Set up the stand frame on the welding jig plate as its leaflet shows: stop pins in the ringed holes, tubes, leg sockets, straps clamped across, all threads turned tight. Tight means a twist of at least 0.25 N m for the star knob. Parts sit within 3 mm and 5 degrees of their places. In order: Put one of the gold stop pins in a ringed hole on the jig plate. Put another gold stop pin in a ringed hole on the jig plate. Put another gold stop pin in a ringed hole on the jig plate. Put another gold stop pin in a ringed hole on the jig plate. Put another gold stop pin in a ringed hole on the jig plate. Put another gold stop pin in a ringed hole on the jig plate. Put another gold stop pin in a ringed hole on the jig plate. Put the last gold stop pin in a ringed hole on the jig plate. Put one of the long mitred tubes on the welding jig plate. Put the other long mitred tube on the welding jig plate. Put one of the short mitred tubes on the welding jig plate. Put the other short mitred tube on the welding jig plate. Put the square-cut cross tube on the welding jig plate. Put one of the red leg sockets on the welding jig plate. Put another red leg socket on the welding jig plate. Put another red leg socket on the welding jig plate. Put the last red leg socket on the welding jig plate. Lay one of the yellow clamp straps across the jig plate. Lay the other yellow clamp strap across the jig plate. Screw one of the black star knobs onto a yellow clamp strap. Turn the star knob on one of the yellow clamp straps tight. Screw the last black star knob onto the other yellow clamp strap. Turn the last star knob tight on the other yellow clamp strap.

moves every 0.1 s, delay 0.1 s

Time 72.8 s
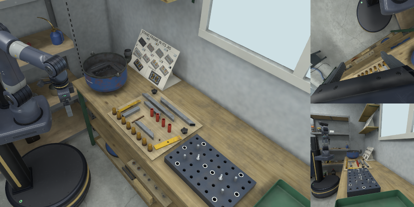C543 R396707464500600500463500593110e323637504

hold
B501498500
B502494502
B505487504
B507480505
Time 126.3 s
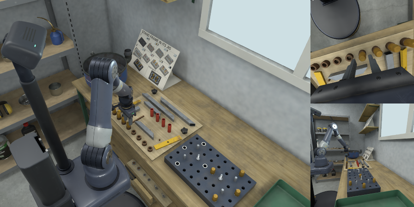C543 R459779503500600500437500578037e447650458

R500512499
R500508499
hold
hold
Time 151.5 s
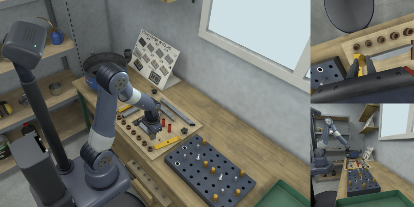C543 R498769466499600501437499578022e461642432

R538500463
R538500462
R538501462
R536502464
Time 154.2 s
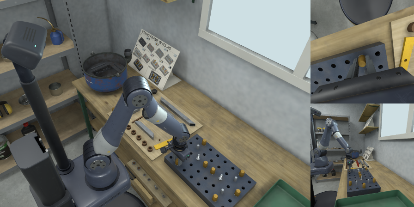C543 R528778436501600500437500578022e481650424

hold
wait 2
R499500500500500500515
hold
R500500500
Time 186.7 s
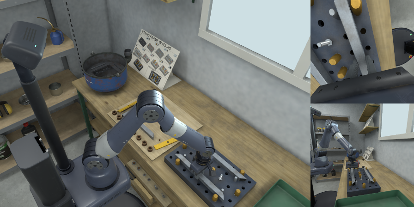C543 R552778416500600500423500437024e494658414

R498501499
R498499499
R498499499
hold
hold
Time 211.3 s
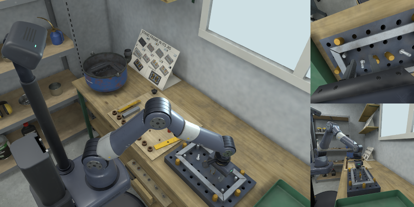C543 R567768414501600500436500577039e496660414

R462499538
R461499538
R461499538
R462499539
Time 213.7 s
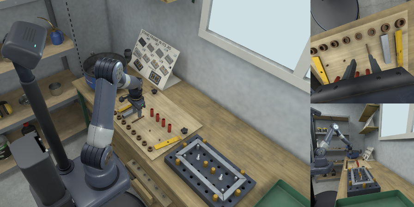C543 R467769517500600500437500578039e449652461

R469514532
R479518522
R488518512
R496511504
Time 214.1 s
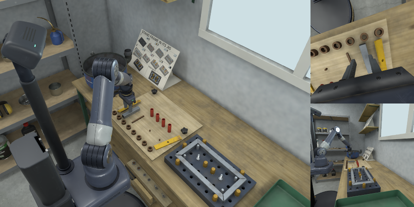C543 R456776529500600500437500578039e445658471

hold
hold
R500499499
hold
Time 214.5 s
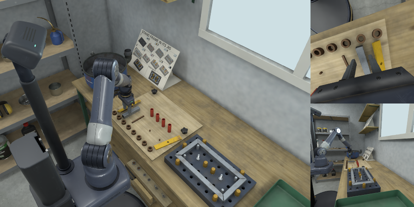C543 R455778530499600501437499578039e445659471

hold
hold
R501500498
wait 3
R500506499
R500513499
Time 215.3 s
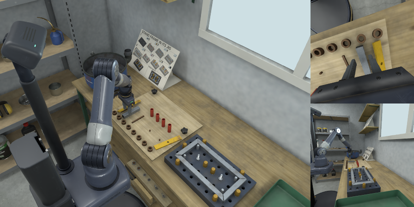C543 R455779529500600501437499578039e445659472

R500516498
R501515498
R501513499
R500509500
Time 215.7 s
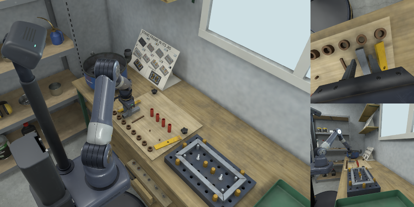C543 R455786529499600500437499578039e446663475

R500505499
hold
hold
hold
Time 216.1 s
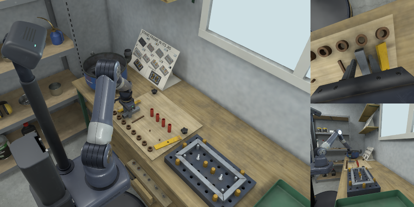C543 R455787529500600500437499578039e446664476

R500499499500500500461
hold
hold
hold
hold
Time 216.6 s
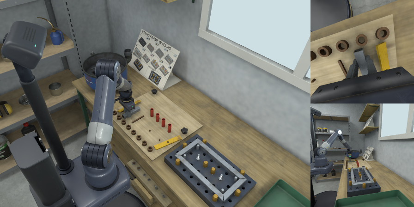C543 R455787529500600500437499578024e446664476

hold
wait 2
R501486498
R504473495
R512463488
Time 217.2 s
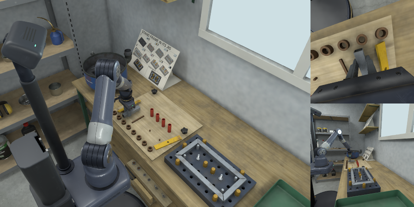C543 R456782528499600500437499578024e446660473

R520461480
R527466472
R532473467
R535481465
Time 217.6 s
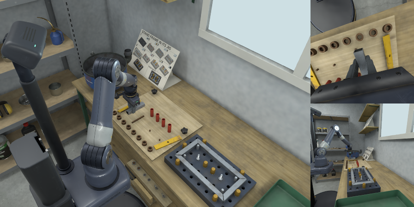C543 R467768517499600501437499578024e449651459

R537486463
R538490462
R538493462
R538496462
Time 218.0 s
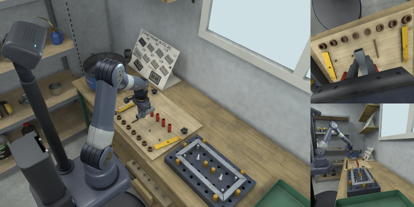C543 R483763501499600501437499578024e454646448

R538498462
R539499461
R537500462
R537500462
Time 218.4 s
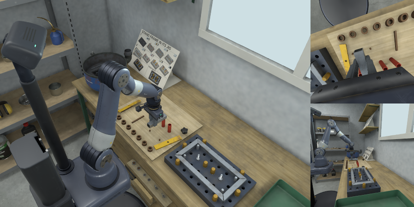C543 R500763485499600501437499578024e460645440

R538499462
R538499462
R537500463
R538500462
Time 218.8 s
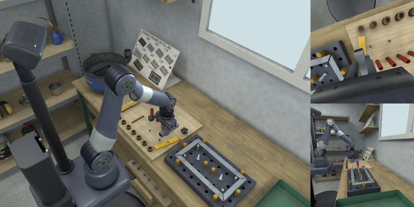C543 R516763468499600501437499578024e467645434

R538499463
R538499463
R539500462
R538500462
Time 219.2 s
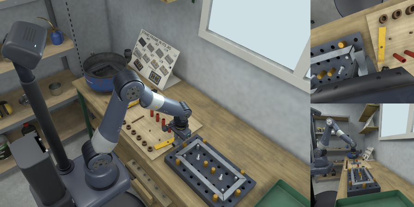C543 R533763451499600501437499578024e476647428

R538500463
R538500462
R537502462
R536504463
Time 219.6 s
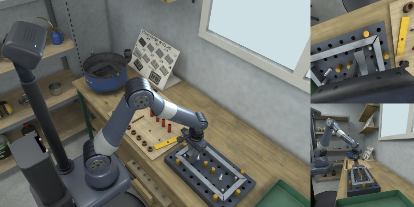C543 R549764435499600501437499578024e485652422

R533506467
R526508474
R517510483
R508506493
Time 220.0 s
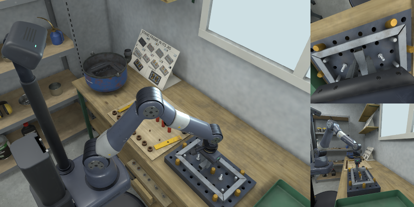C543 R561768423499600500437499578024e494658417

R502501498
R499499500500499499500
hold
hold
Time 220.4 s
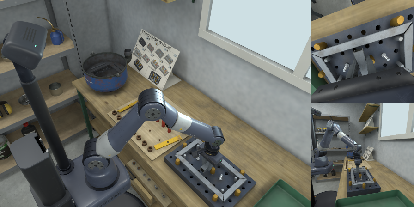C543 R561768423500600500436500577024e494659417

hold
hold
R499498501
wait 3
R499506500
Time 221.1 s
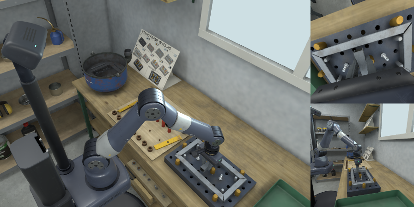C543 R561768423500600500436500577024e494658417

R499512500500501500500
R499513500
R499511500
R499511500
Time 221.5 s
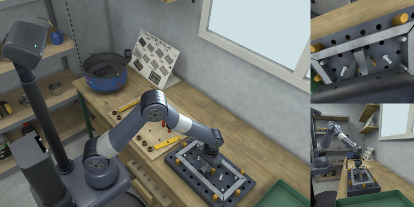C543 R561773423500600500437500578024e497661418

R499511500
R499511499
R499510499
R499506500
